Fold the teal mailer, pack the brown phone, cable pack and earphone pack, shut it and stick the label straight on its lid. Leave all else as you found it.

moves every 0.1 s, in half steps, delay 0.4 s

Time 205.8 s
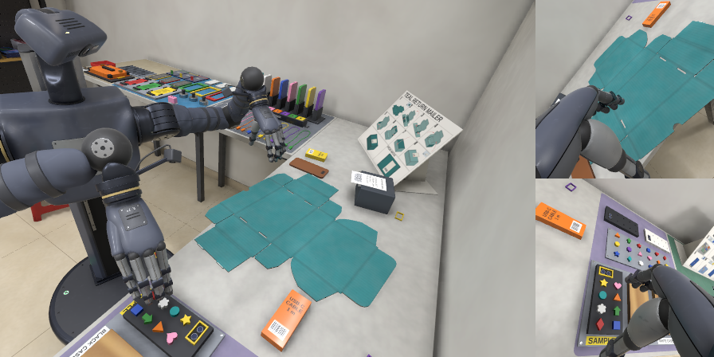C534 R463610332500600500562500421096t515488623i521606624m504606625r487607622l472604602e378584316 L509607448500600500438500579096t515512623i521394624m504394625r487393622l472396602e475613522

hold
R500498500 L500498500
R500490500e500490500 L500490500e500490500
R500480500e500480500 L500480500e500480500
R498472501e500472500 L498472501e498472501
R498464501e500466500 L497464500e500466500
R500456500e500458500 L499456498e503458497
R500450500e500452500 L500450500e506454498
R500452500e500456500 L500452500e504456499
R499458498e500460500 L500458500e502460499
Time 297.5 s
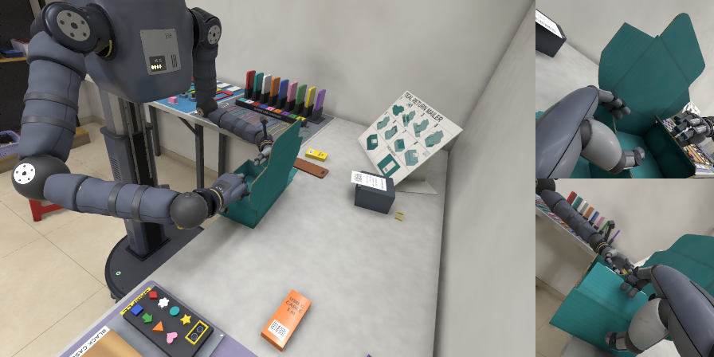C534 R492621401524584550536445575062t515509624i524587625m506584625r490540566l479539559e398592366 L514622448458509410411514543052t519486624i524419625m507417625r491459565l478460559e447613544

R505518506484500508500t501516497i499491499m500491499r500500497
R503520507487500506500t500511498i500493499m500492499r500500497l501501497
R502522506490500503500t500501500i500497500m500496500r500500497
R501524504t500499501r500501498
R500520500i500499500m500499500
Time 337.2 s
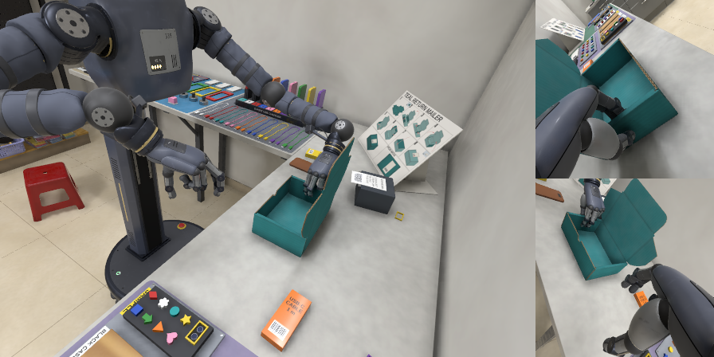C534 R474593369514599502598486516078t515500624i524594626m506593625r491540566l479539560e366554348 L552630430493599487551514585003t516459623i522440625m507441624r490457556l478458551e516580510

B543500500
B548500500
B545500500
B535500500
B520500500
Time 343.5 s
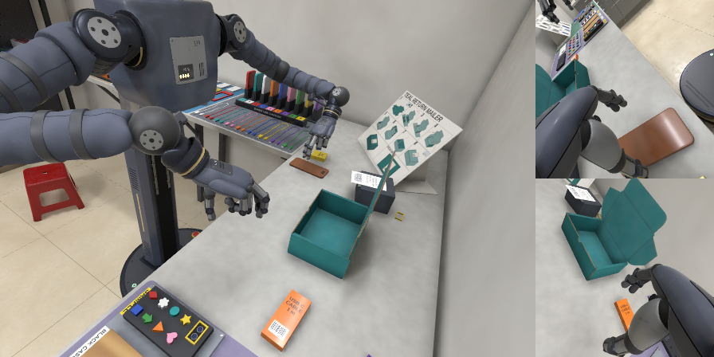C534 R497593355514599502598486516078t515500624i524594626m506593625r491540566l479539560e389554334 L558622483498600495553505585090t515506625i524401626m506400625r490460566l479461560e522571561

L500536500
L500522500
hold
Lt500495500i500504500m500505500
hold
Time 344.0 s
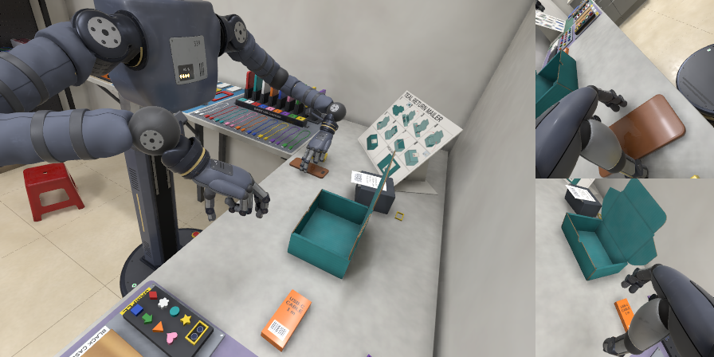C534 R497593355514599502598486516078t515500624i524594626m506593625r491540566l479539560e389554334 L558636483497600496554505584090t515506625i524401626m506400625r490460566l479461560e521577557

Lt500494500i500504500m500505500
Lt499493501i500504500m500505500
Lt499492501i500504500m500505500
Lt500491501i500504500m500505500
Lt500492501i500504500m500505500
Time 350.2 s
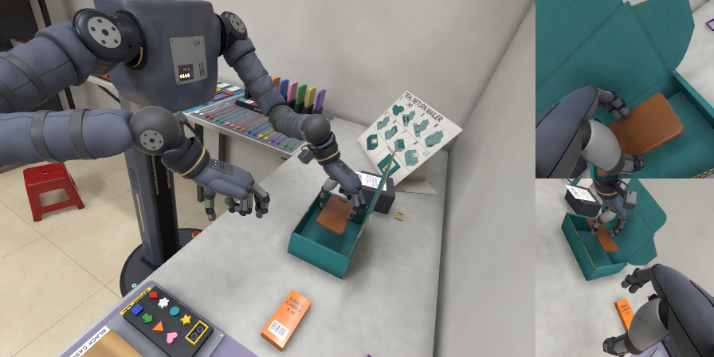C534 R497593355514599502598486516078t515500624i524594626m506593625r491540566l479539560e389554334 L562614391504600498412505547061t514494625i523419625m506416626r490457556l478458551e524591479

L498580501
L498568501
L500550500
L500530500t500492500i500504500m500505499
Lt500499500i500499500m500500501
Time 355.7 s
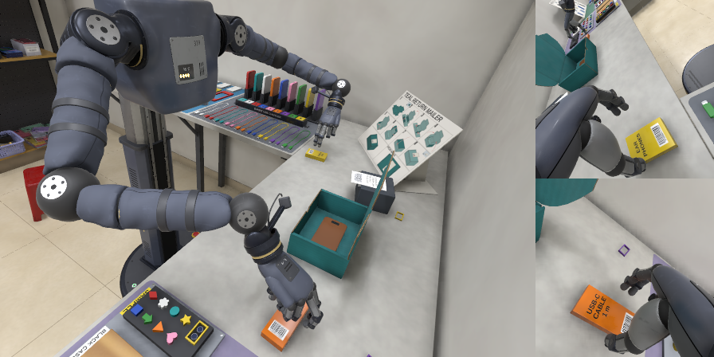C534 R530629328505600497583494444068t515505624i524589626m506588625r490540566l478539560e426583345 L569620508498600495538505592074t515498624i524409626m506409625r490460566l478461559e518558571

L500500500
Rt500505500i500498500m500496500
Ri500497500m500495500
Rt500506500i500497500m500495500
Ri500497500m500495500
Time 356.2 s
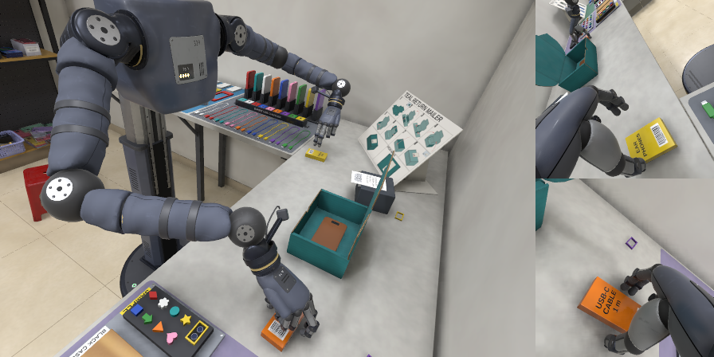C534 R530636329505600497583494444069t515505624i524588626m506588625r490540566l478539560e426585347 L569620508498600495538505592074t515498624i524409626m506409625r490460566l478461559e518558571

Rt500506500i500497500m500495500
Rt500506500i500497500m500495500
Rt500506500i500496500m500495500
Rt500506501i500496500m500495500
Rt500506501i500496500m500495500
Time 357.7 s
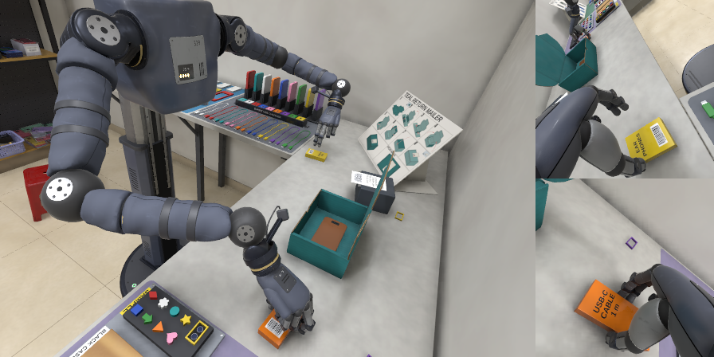C534 R530636329505600497583495444048t515509625i524571626m506572625r490540566l478539560e426585347 L569620508498600495538505592074t515498624i524409626m506409625r490460566l478461559e518558571

Rr500500497l501500497
R499504498
R499490498r500500497l500500498
R500474500t500511500r500501497l500500498
R502452499
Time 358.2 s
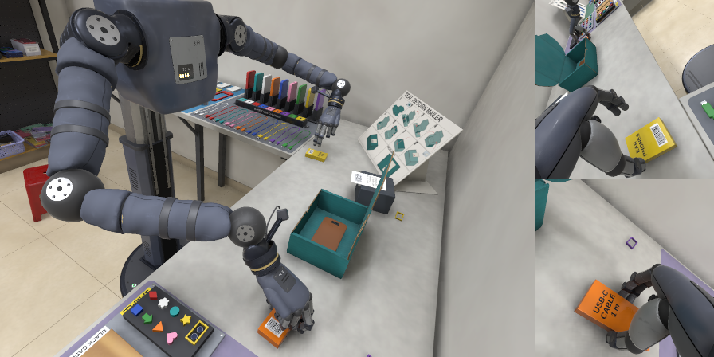C534 R529636329505600497583495444046t515510624i523571625m506570625r490540563l479540557e426585347 L569620509498600495538505592074t515498624i524409626m506409625r490460566l478461559e518558571

R500438500i500495500m500496499r500501497l500501498
R500428500
R500428500
R500456500r500501498l500501498
R500486500
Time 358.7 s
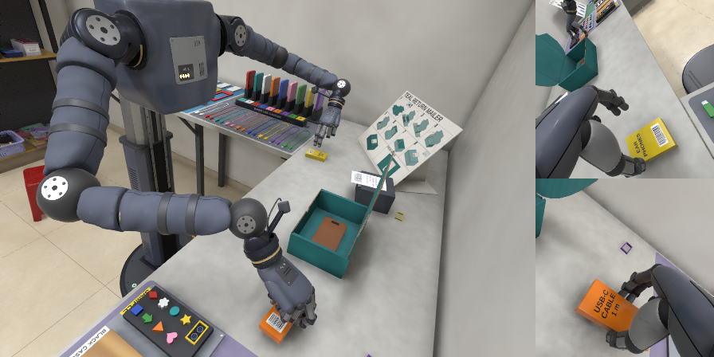C534 R529629328505600497583494444046t515510624i523571625m506571625r490541559l479540554e426583345 L569620508498600495538505592074t515498624i524409626m506409625r490460566l478461559e518558571

hold
Rr500502499
R501498504
R514482527
R527468553500498500500
R538474572500496500500
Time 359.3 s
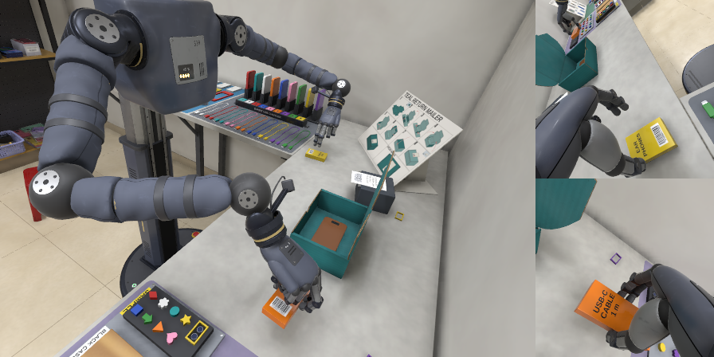C534 R529618328505600497583494444046t515510625i524571626m506571625r490542556l478541551e426579343 L569620508498600495538505592074t515498624i524409626m506409625r490460566l478461559e518558571

R541488582500496503500
R544494586500496503500e554508526
R544492583500494500500e553506527
R542494584e554508531
R541496585500496500500
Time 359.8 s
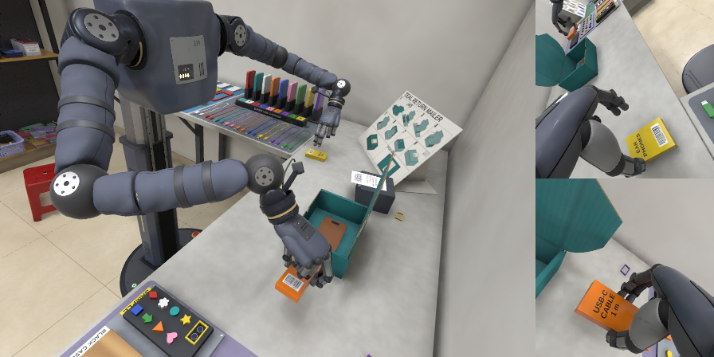C534 R536613341505600497584495445046t515510625i524571626m506571625r490543555l478542551e433580345 L569620508498600495538505592074t515498624i524409626m506409625r490460566l478461559e518558571

R544498586500494500500
R545498584
R542500584500496500500
R541500582500494500500
R540508578
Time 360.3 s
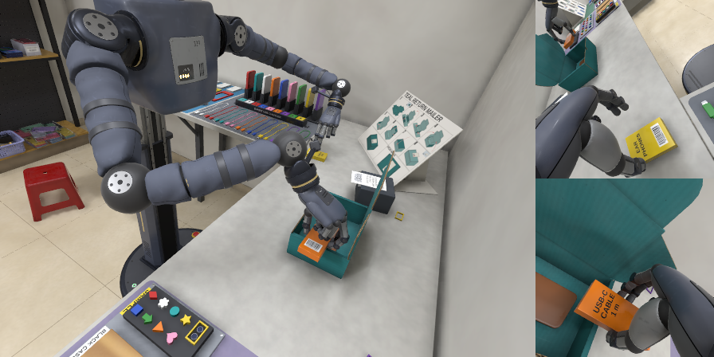C534 R548611364504600497586495449046t515510625i524571626m506571625r490543555l478542551e448582353 L569620508498600495538505592074t515498624i524409626m506409625r490460566l478461559e518558571

R535516569500496497500e537498542
R520512543
hold
hold
hold
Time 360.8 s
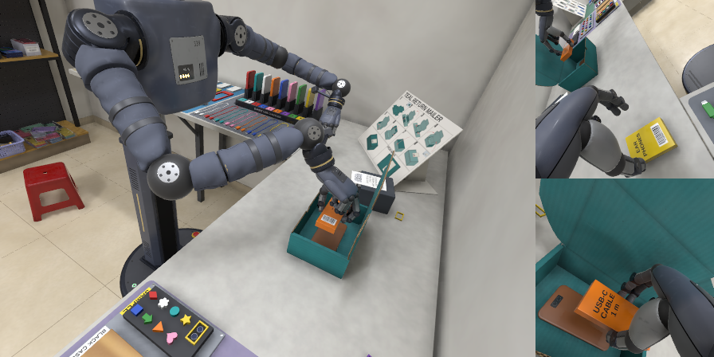C534 R561613387504600497588495453046t515510625i524571626m506571625r490543555l478542551e463584367 L569620508498600495538505592074t515498624i524409626m506409625r490460566l478461559e518558571

hold
hold
R500536500t502510499m500495498
R500570500
R500578500
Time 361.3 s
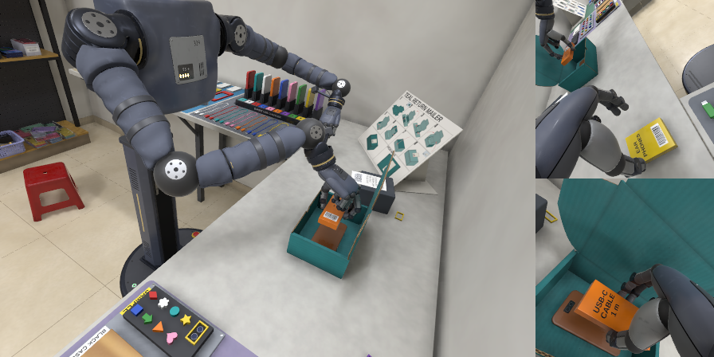C534 R562614390505600497588494454046t515510625i524571626m506571625r490543555l478542551e466583369 L569620508498600495538505592074t515498624i524409626m506409625r490460566l478461559e518558571

R500568497500500500500
R500554500
R498536501t500508500i500496499m500497499
R499518498t500503500i500499500m500499500
Rt500499500i500501500m500501500
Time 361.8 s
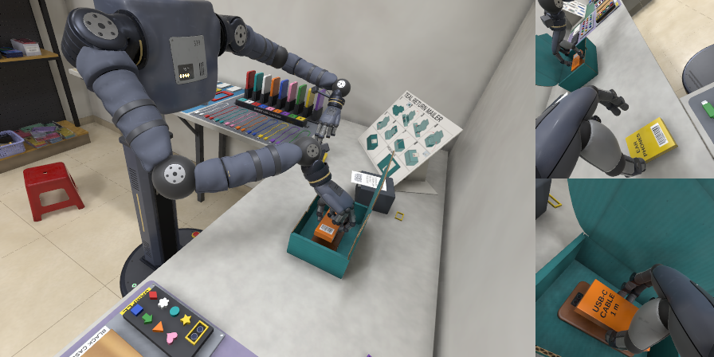C534 R562628390505600498588495454046t516510624i524571626m506570625r490543555l478542551e463587372 L569620508498600495538505592074t515498624i524409626m506409625r490460566l478461559e518558571

Rt500498500i500503500m500502500
Rt500497500i500504500m500503500
R500502500t500496500i500504500m500504500
Rt499493500i500512500m500511500r500498504l501499504
Ri500510499r500499503l500499503
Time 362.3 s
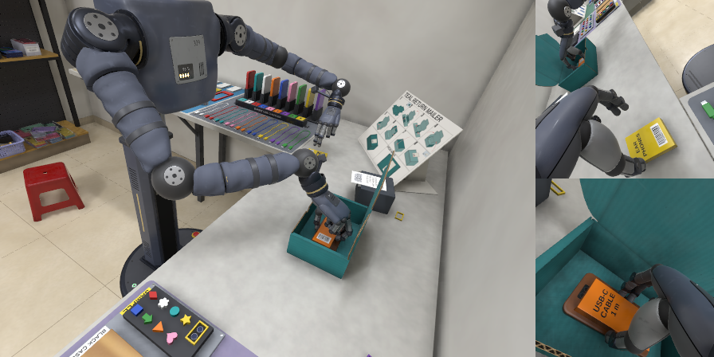C534 R562634390505600498588494454048t516509624i524572626m506572625r490543555l478542551e462590374 L569620508498600495538505592074t515498624i524409626m506409625r490460566l478461559e518558571

Ri500506499m500507500r500498507l501498506
Rt499502500r500499503l500499503
Rt500506500l500500503
Rt500507500r500500502l500500502
Rt500506500r500500503l501499502
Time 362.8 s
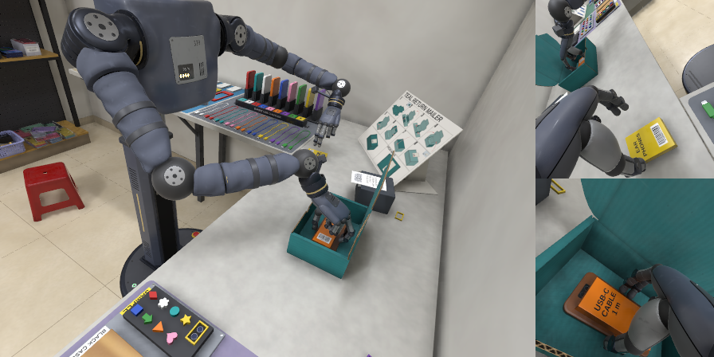C534 R562634390505600498588495454067t516502624i524584626m507583625r490542559l478540554e462590374 L569620508498600495538505592074t515498624i524409626m506409625r490460566l478461559e518558571

Rt500505500r500500502l501499502
R500496500r500500502
R500482500t500503500r500500502
R500466500e506486488
R500448500t499500500
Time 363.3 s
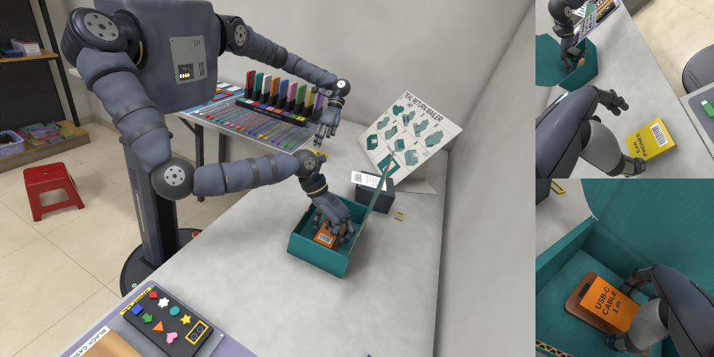C534 R562634390505600497588495454061t515508624i524584625m507584625r490541564l479539559e462590374 L569620508498600495538505592074t515498624i524409626m506409625r490460566l478461559e518558571

R499436498t500499500
R500428500t500499500
R495428497
R465444479500490500500
R432464460499480498500
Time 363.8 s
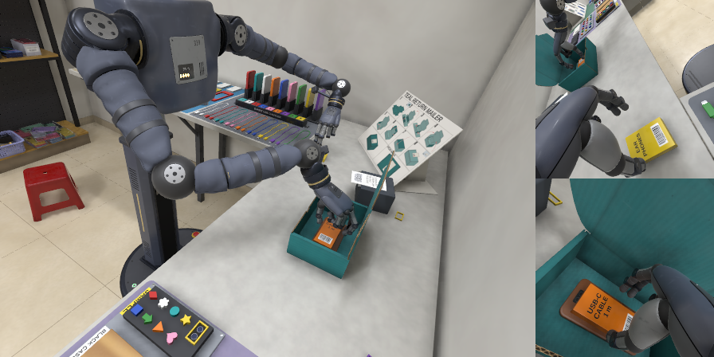C534 R562625390505600497588494454059t515511624i524584625m507584625r490541566l479539559e463587372 L569620508498600495538505592074t515498624i524409626m506409625r490460566l478461559e518558571

R416474450500476497500e419500422
R414474451500476497500e413492424
R415474453500476497500
R417474454500476497500
R415474453500476497500
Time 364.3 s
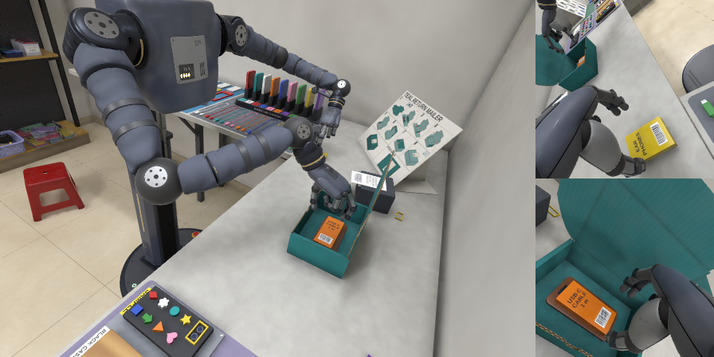C534 R553610385506600497592493462059t515510624i524584625m507584625r490541566l479539559e458585363 L569620509497600495538505592074t515498624i524409626m506409625r490460566l478461559e518558571

R417474452502476499500
R417474452502476499500
R417474452500476497500
R417472452500476497500
R417472452500476497500
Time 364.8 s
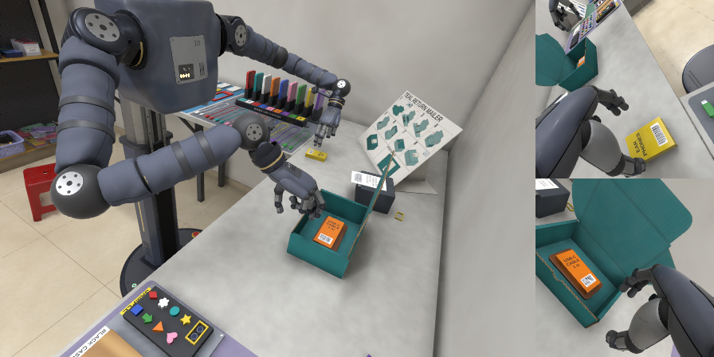C534 R529603372510599499598490484059t515510624i524584625m507584625r490541566l479539559e432581345 L569620509497600495538505592074t515498624i524409626m506409625r490460566l478461559e518558571

R417474454499476498500
R423476457499478498500
R455484473502488499500
R485496491
hold
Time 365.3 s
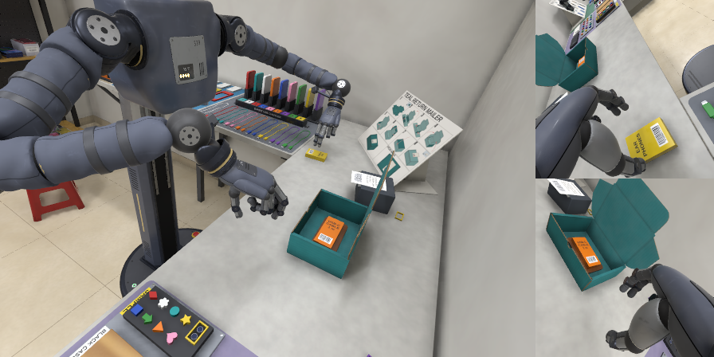C534 R506595359513599501599487508059t515510624i524584625m507584625r490541566l479539559e402565335 L569620508497600495538505592074t515498624i524409626m506409625r490460566l478461559e518558571

hold
L500530500
L498558501
L500558500
L503546500
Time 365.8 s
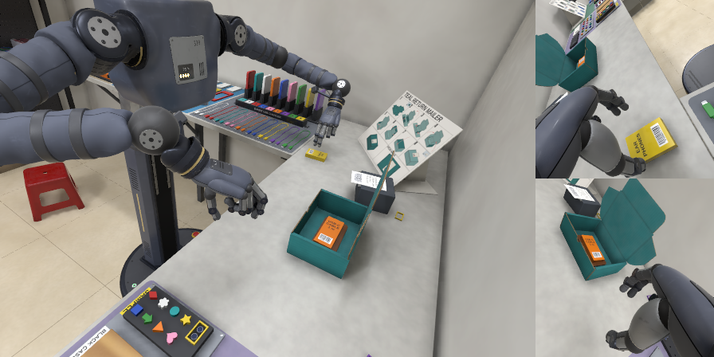C534 R497593355514599502598486515059t515510624i524584625m507584625r490541566l479539559e389554334 L569620508498600495538505592074t515498624i524409626m506409625r490460566l478461559e518558571

L501542502
L498538501
L497522500
hold
L500502500
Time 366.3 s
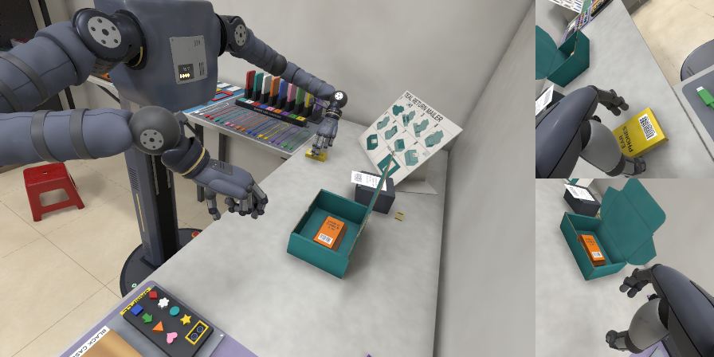C534 R497593355514599502598486515059t515510624i524584625m507584625r490541566l479539559e389554334 L569633509497600495538505592074t515498624i524409626m506409625r490460566l478461559e517566568

Lt500495500i500503500m500504500
Lt500494500m500505500
Li500504500m500505500
Lt500494500i500504500m500505500
Lt500494500i500504500m500505500
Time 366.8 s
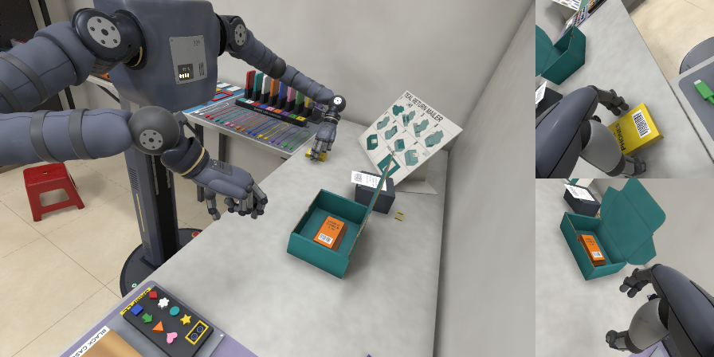C534 R497593354514599502598486515059t515510624i524584625m507584625r490541566l479539559e389554334 L569637508498600496538505592074t515498624i524409626m506409625r490460566l478461559e517569567

Lt500494500i500504500m500505500
Lt500494500i500504500m500505500
Lt500494500i500504500m500505500
Lt500494500i500505500m500505500
Lt500494501i500505500m500505500
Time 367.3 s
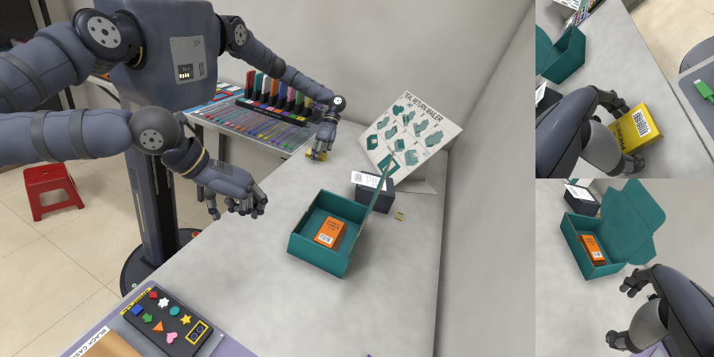C534 R497593355514599502598486515059t515510624i524584625m507584625r490541566l479539559e389554334 L569637509498600496538505592062t515493624i524415626m506417625r490460566l478461559e517568567

Lt500499501i500505500m501500500
Lt500499500i500506500
Li500501500m500501500
Lt500493499i500502499m500504499r500500499l501500499
Lt500489500i499503499m500506499r500500497l501500497
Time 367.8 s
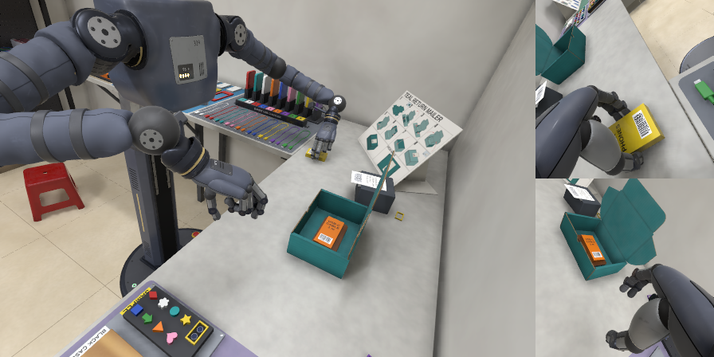C534 R497593355514599502598486515059t515510624i524584625m507584625r490541566l479539559e389554334 L569637509498600496538505592052t515490625i524422626m506423626r490460566l478461559e517568567

Lm500504499
L498500501i500504500m500505499r500500497l501500497
L500488500r500500497l501500498
L500472500t501490499l500500498
R500498500 L500452500i499505499r500500497l500500498
L499438498
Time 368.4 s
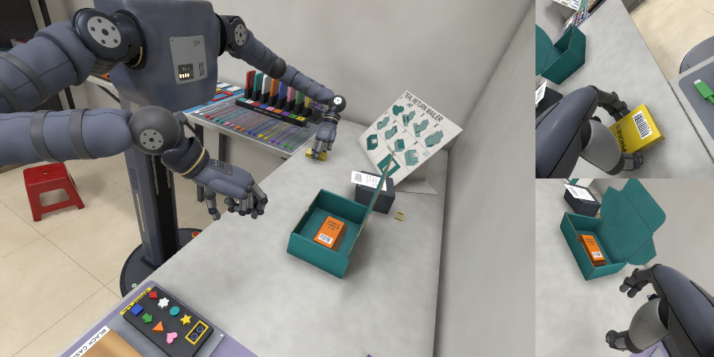C534 R497593355514599502598486515059t515510624i524584625m507584625r490541566l479539559e389554334 L569637509498600496538505592051t515490625i523423625m507424625r490460563l479461557e517568567

L499428498r500499497l500499498
L500430500
L500456500
Lr499499499l500499499
hold
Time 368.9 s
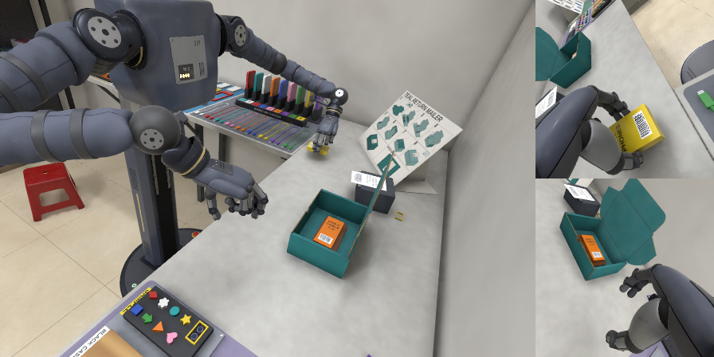C534 R497592355514599502598486515059t515510624i524584625m507584625r490541566l479539559e389554334 L569627509498600495539505592050t515489624i524424625m507424625r490460559l479461554e517563569

hold
Li500504500r500499499l500499499
L499496496500498500500
L498484468500488500500
L497472436500476500500
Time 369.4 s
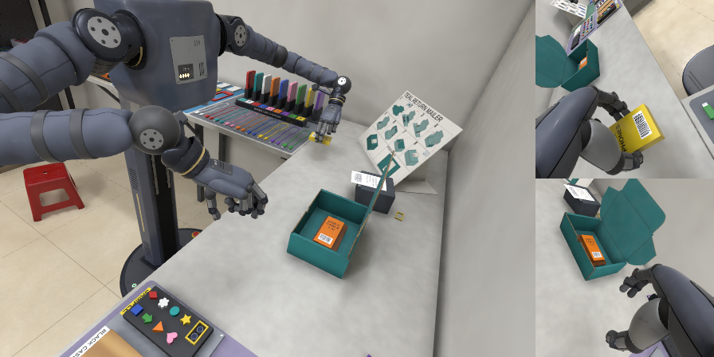C534 R497592354514599502598486515059t515510624i524584625m507584625r490541566l479539559e389554334 L569617509498600495538505592050t515489624i523424625m507424625r490459557l478459552e518557572

L496476413500470500500
L495488401500466500500
L495494399499464498500
L495496401499464498500
L495496401500464500500
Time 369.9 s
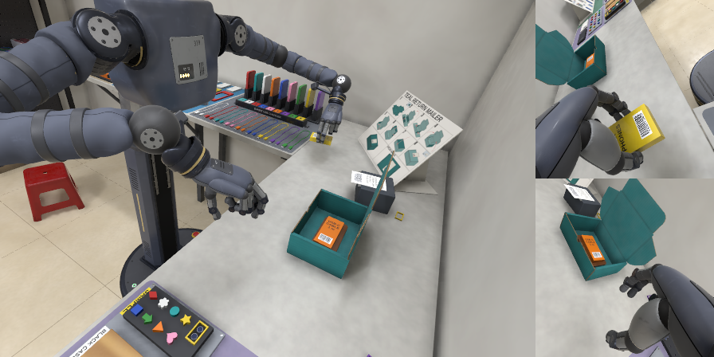C534 R497592355514599502598486515059t515510624i524584625m507584625r490541566l479539559e389554334 L569614501498600495530505595050t515489624i524423626m507424625r490458556l478458551e518557571

L495496401500464500500
L495496401499464498500
L493496400499462498500
L493496400500462500500
L496496400500464500500
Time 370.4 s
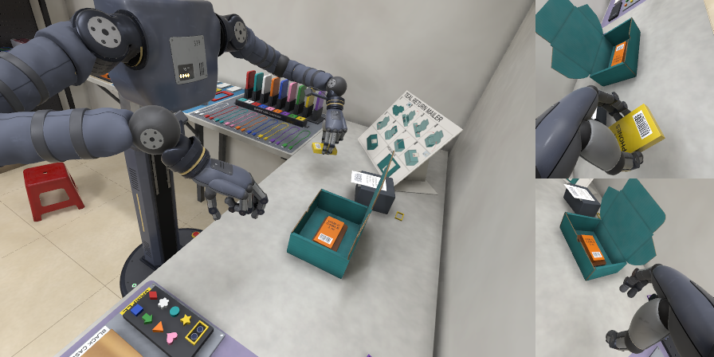C534 R497592355514599502598486515059t515510624i524584625m507584625r490541566l479539559e389554334 L567612474500600496497504600050t515489624i524424626m507424625r490458556l478458551e522567563

L496498400499464498500
L495498401499464498500
L495500401500464500500
L495500401500464500500
L495500401499464498500
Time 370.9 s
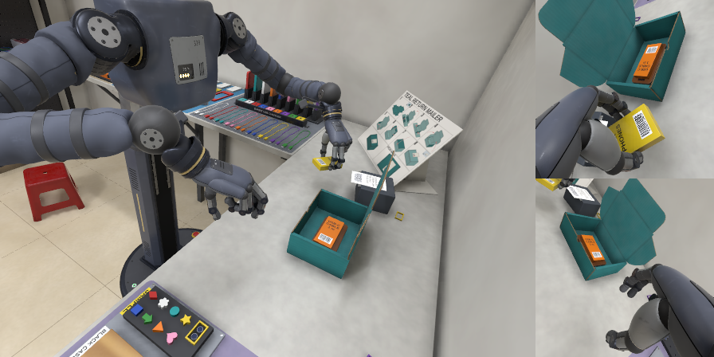C534 R497592355514599502598486515059t515510624i524584625m507584625r490541566l479539559e389554334 L565611446501600496463504593050t515489624i524424626m507424625r490458556l478458551e529581543

L495500401499464498500
L495500401500464500500
L496500403502464499500
L495508409500466497500
L496516419499470498500
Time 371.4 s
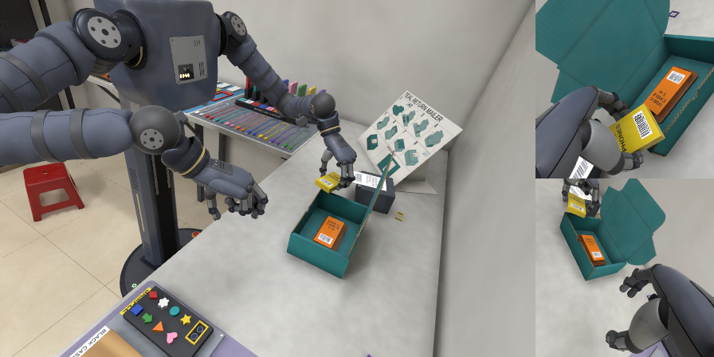C534 R497592354514599502598486515059t515510624i524584625m507584625r490541566l479539559e389554334 L564611418503600496434505575050t515489624i524423626m507424625r490458556l478458551e531591513

L497514451500482500500
hold
hold
hold
hold
